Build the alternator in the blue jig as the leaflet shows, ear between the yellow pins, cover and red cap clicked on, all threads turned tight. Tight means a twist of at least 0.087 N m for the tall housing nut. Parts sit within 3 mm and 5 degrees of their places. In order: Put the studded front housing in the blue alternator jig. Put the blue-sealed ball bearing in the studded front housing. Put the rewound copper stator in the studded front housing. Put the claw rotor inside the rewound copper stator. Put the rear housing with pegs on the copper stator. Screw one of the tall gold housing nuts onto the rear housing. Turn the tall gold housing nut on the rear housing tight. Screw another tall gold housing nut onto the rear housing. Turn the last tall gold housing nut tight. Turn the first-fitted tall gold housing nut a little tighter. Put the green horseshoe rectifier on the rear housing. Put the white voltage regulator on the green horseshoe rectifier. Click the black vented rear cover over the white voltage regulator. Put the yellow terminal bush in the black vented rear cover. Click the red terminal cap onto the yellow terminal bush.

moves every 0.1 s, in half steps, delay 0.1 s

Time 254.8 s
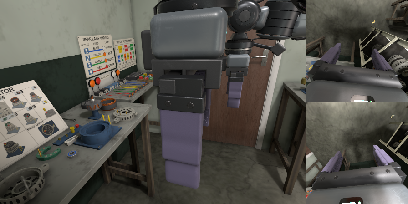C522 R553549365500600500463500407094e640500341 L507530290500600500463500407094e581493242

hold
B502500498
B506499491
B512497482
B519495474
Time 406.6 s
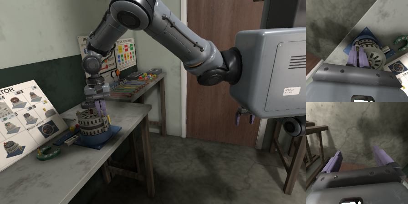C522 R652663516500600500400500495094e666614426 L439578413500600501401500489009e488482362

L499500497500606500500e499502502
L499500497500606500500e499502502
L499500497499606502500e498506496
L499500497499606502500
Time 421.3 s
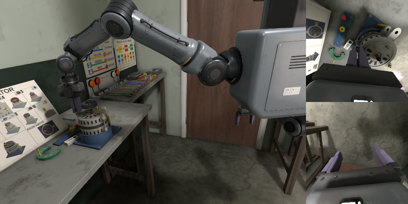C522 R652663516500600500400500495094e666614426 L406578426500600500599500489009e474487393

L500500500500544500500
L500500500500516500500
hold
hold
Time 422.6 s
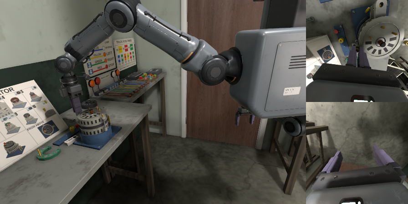C522 R652663516500600500400500495094e666614426 L406578426500600500574500433010e477483397

hold
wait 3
L497484493
L489472487499500502503
L471470466500498500500
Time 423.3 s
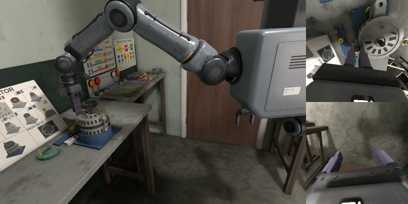C522 R653663516500600500400500495094e666614426 L406576425500600500574500433016e477482397

L456478445498496499506
L446490432500496500500
L441504424500496500500
L444524423500496500500
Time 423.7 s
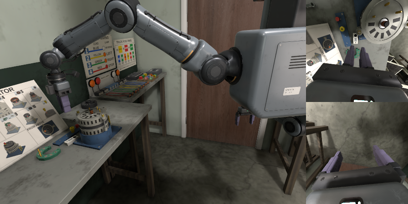C522 R652663516500600500400500495094e666614426 L397572414500600500576500435022e476484398

L445542429500496500500e471556498
L448556435500496500500
L453564439499496502500
L458572446499496502500
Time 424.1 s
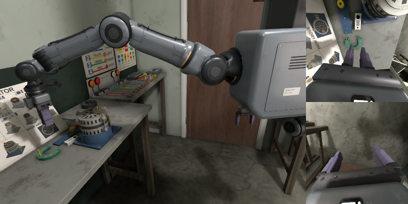C522 R652663516500600500400500495094e666614426 L385580398501600500578499437022e469497397

L466570456499496502500
L477556472
L488536488
L494516499
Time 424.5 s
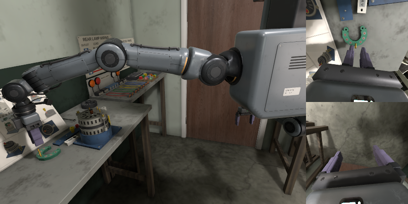C522 R652663515500600500400500495094e666614426 L377594389501600499579499439022e463515396

L497504501
hold
hold
hold
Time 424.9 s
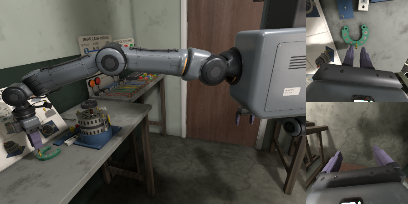C522 R652663516500600500400500495094e666614426 L377596388500600499579500439022e463517395

L497506501
L496512500
L496524500
L498532499
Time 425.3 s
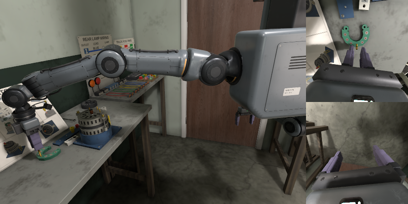C522 R652663516500600500400500495094e666614426 L376598388500600499579500439022e462519395

L500538500
L500536500502500501500
L500526500
L500516500
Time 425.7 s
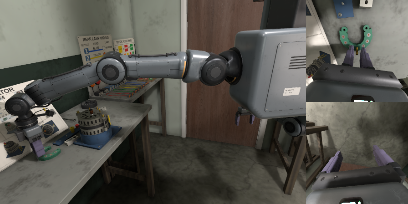C522 R653663516500600500400500495094e666614426 L376605388500600500579500439022e462525395

hold
hold
L500500500500500500478
hold
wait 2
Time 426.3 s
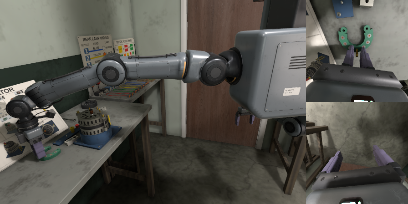C522 R652663516500600500400500495094e666614426 L376607388500600500579500439022e462526395

hold
hold
hold
hold
L500484500
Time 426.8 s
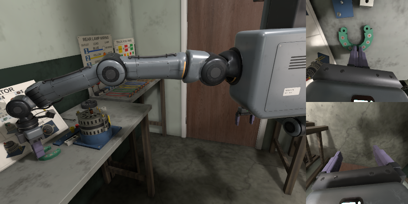C522 R652663516500600500400500495094e666614426 L376607388500600500579500439005e462526395

L502462501
L504430505
L513406510
L531402519
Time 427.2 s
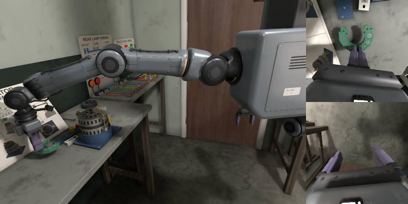C522 R653663516500600500400500495094e666614426 L377596389499600500579501439005e462518395

L551410529501498498500
L562416536
L568420539
L573428542
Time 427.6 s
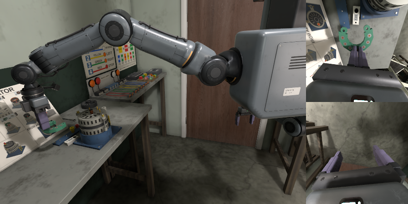C522 R653663516500600500400500495094e666614426 L388577395499600500580501440005e471494394

L578440545
L586460550
L593480552501498498500
L587494549
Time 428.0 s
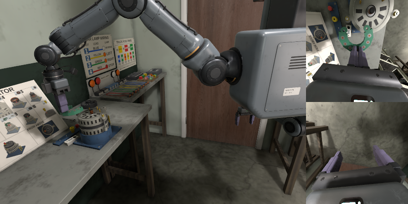C522 R652663516500600500400500495094e666614426 L406566406499600500580501440005e484475392

L573500542
L546508528
L521514515
L509510505
